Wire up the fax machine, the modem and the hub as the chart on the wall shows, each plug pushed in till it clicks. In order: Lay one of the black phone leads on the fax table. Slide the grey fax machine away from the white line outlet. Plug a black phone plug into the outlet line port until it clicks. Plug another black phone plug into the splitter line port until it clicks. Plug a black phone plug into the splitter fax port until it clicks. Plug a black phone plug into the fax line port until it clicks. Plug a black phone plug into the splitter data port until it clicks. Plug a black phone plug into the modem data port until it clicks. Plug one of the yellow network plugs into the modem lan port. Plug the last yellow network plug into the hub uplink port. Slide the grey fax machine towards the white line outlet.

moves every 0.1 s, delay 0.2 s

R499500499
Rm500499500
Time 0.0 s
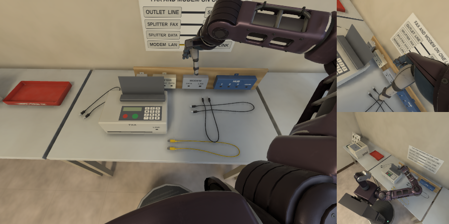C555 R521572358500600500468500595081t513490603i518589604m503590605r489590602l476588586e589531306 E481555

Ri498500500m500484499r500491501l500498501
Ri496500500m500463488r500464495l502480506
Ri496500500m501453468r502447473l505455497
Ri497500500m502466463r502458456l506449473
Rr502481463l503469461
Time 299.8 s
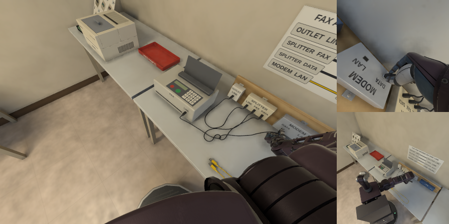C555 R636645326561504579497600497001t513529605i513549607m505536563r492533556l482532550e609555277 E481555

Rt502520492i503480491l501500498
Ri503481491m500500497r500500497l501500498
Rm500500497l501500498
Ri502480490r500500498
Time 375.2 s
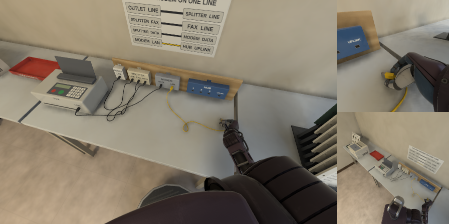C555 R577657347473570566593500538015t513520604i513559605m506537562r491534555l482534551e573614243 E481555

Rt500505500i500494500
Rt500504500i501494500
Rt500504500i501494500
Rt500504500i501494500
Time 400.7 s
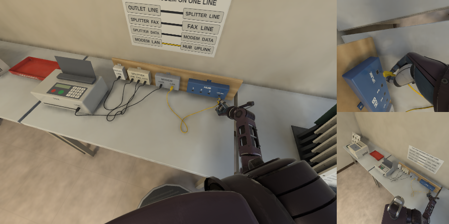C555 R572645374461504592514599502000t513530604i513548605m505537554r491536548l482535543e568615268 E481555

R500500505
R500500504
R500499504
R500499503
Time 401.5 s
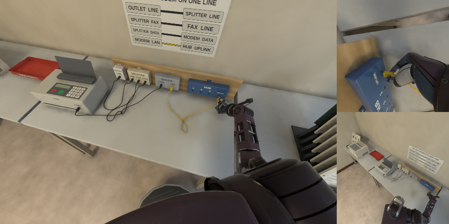C555 R573645377462507592517598500000t513530604i513549605m505537554r491536548l482535543e568614271 E481555

Rt503512495i502488495m500500499
Rt503514495i502486494
Rt503515494i502485493r500501499
Rt503516494i503484494
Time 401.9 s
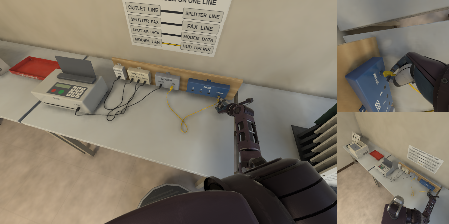C555 R573645377462507592517598500000t514530604i514548605m505537553r491536548l482535543e568614272 E481555

R500500501
R500500502
R500499503
hold
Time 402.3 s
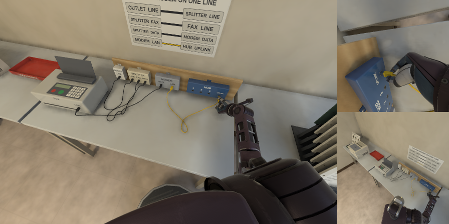C555 R573645377462507592517598499000t514530604i514548605m505537553r491536547l482535543e568614272 E481555

hold
hold
R500498503497500500500
R500496503494500501500
R500495504493500502500
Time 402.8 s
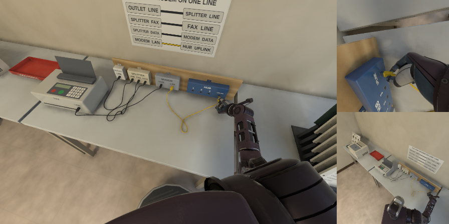C555 R573645378461507592517598499000t514531604i515548606m505537553r491536547l482535543e568614272 E481555

R500495504493500502500t505516494i502483492
R500496504495500502500
hold
Rt504516494i503485494
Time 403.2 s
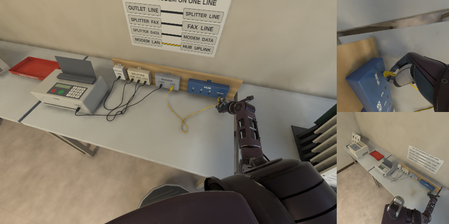C555 R573645378461514591515598491000t514531604i514548605m505537553r491536547l482535543e570613275 E481555

hold
hold
Ri501483492
hold
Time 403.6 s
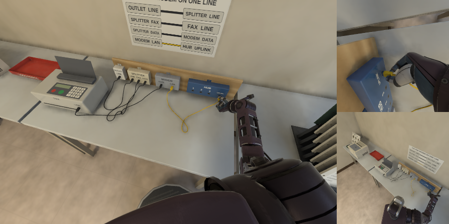C555 R573644378461516591514598489000t515531604i515548605m505537553r491536547l482535543e570612276 E481555

R500499502501504500500t503516494i500481491
R501498502502509501500t502517493i497480490
R500499502503514502500
R498500501503516503500t505517493i503483492
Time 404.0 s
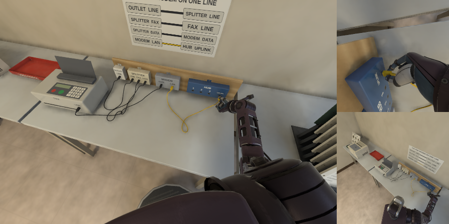C555 R573644378462516591514598489000t516531604i519548605m505537553r491536547l482535543e570612275 E481555

R498500501503517504500
R499499502503517504500e472510500
R500498503503517503500t500517493i496482492e466510503
R501498503503516503500e460508506
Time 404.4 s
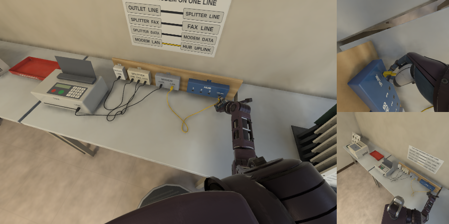C555 R573644378476512596509599490000t515531604i519548605m505537553r491536547l482535543e563616273 E481555

R500499503503516503500
R498500502503517503500
R498500502502514502500
hold
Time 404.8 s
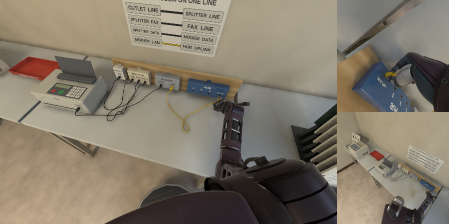C555 R574644379498508600502600492000t510532603i513549605m505537553r491536547l482535543e550619275 E481555

R500499502501503500500
hold
hold
R501498504499501500500
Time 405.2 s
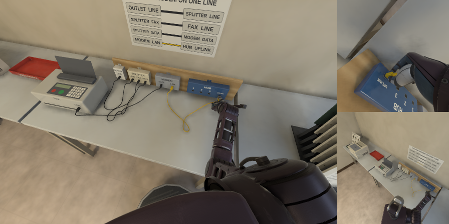C555 R574644379510506599499600494000t510532603i513549605m505537553r491536547l482535543e544620276 E481555

R502497507497501501500t506524489i506473486
R503496509496501501500t506526487i506471484
R504496510496500501500t507526487
R504496511497500501500t507526487
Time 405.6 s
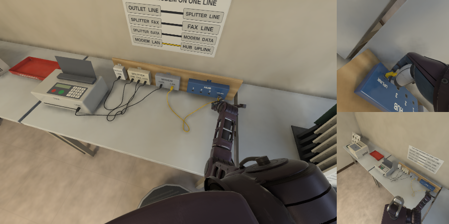C555 R574644380511508599498600492000t509532603i513548605m505537553r491536547l482535543e543619277 E481555

R504496512498500501500
R504496513498501500500
R504496513
R503497511499500500500
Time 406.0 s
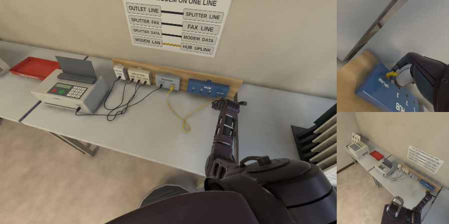C555 R574644381510513599496599487000t509533603i513549605m505538553r491536547l482535543e545618280 E481555

hold
hold
hold
R500498506
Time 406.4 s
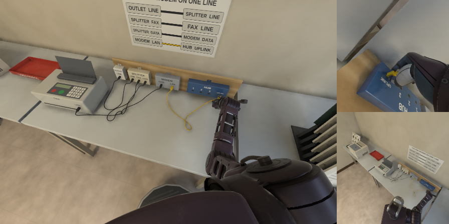C555 R575644382510516598496599485000t509534602i513549606m505538552r491536547l482535543e545618282 E481555

R499499503
R499500501
R498501499
R498501498
R498501498t507526487i506470483
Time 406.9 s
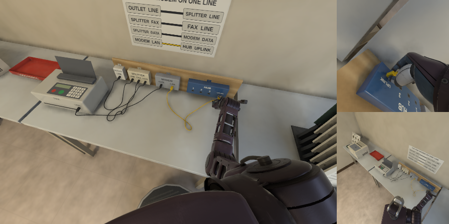C555 R574644381510515598496599485000t509534603i513549606m505538553r491536547l482535543e544618281 E481555

R498501498t506524489i505473486
Rt505516494i503480492
Rt504512496i502485494
Rt504513496i502485494
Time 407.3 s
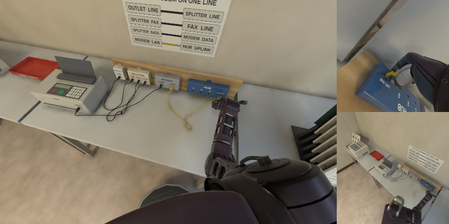C555 R574644381510514598496599486000t510532603i514548605m505538553r491536547l482535543e544618280 E481555

hold
Rt504512496i503487495m500500501r500500501
Rt503503499i500496498m500499504r500498502l501499502
Rt502493500i499507499m500500505r500499504l501499504
Rt502490500i498510499m500498507r500499504l501498506
